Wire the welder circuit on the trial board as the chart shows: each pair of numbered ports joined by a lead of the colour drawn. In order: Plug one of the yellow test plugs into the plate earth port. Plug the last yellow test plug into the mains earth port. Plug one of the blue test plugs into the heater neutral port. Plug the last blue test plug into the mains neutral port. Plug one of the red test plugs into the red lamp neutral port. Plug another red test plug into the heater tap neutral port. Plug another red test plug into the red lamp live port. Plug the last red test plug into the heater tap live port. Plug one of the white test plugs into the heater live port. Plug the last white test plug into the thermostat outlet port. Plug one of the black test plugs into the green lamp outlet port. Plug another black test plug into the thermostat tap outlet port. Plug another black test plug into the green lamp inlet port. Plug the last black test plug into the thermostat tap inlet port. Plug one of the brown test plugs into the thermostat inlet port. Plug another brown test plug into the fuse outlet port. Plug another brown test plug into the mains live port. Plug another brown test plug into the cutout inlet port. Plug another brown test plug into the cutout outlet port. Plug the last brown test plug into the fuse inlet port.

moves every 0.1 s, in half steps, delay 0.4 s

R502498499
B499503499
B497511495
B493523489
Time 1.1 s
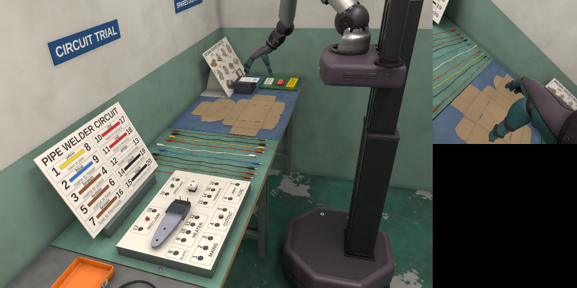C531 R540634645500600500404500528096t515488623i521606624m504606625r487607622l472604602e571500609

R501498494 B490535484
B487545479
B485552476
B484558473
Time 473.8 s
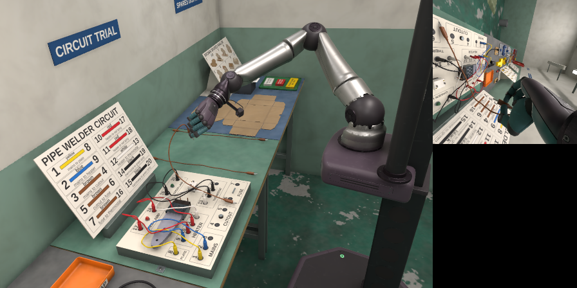C531 R465640507416554497503499400000t519535606i519555608m507545563r490543556l478542551e580581572

R575590513467472500500i501497498m500499502r500500501l501500501e561668546
R567584511469466499500m500499503r500499502l501499502e549652529
R553580509476464498500
R531568508486466499500t500504498i500496498
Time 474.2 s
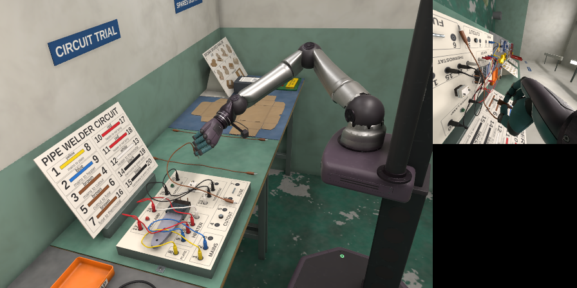C531 R471660511417555489503485401000t518535607i519555608m507545563r490543556l478542551e585604583

R516552504492472498500t500505498i500495498m500500499
R506530501498480500500i501494497r499501499l500501499
Rt500503499i501496498
Rl500500501
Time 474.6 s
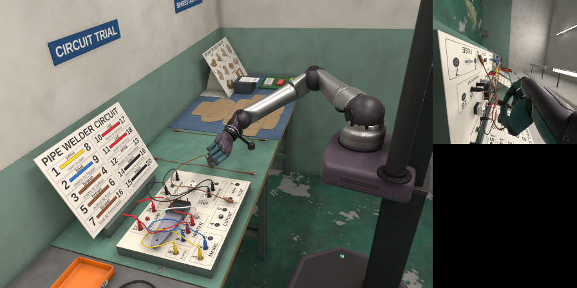C531 R481673512422552465521470407000t518535607i519555608m507544566r490542558l479541553e591627587

Rm500500501r500499501
Ri500497498m500500502
Rr500499501
hold
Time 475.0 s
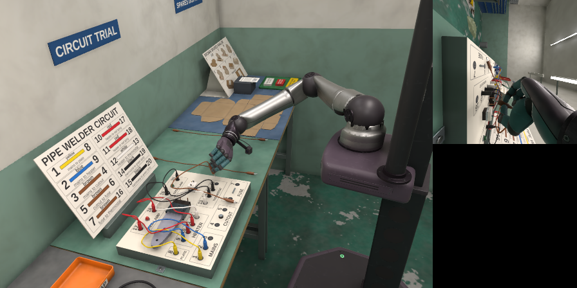C531 R481677512425552458529469410000t518535607i519555608m507544565r489543557l478541552e589630586

Ri501496498
R501502496510500502500t501504498e500496500
R502506492521500507500m500500499r500501499e500492500
R503510488531500510500l500500499e496480499
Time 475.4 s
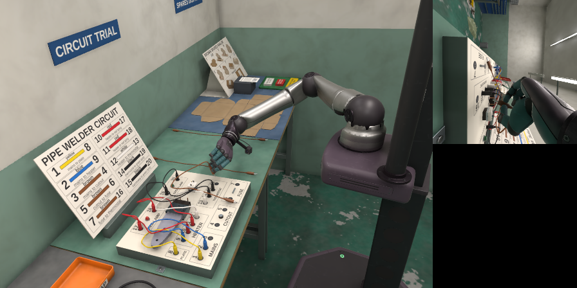C531 R481677512425552458529469410000t518535607i519555608m507544566r490542559l478541553e589629586

R503512486534500513500e492460500
R503514486534500511500t500505498i501495497m500500499r500500499e484454498
R503520488533500510500t500504498e482456498
R502518490525500508500e488476497
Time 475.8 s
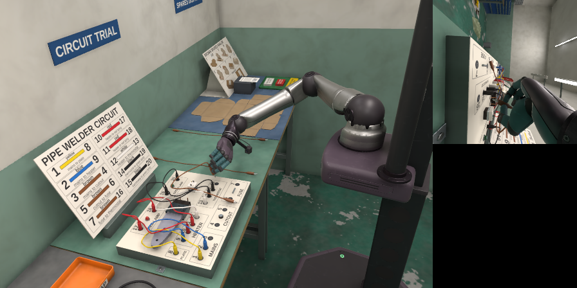C531 R481679511424553463530478407000t518535607i519555608m507544566r490542558l478541553e589628586

R501518494i500496498
hold
hold
R502502499
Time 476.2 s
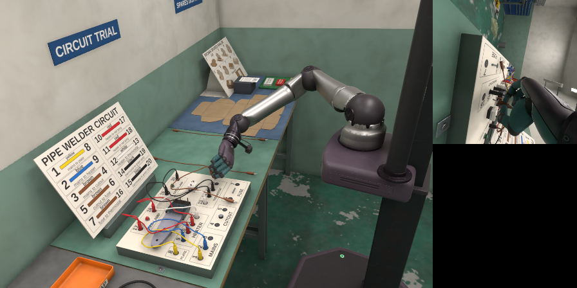C531 R481681509421554473531497405000t518535607i519555608m507544565r490542558l478541552e586621586

hold
hold
hold
R501500502
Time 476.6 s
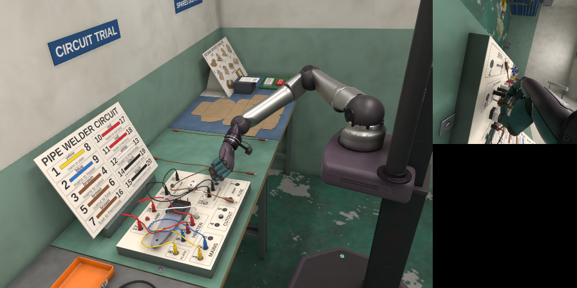C531 R481683509420554474531500405000t518535606i519555608m507544565r490542558l478541552e586622586

R503502503
R505506505
R505508503
R506508501
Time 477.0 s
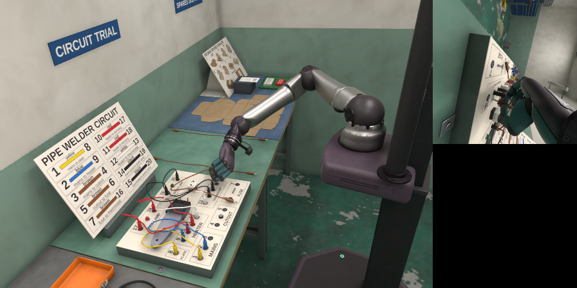C531 R481683509420554474531500405000t518535606i519555608m507544565r490542558l478541552e586622586

R506508501
R506508501
R506508501
R506506501
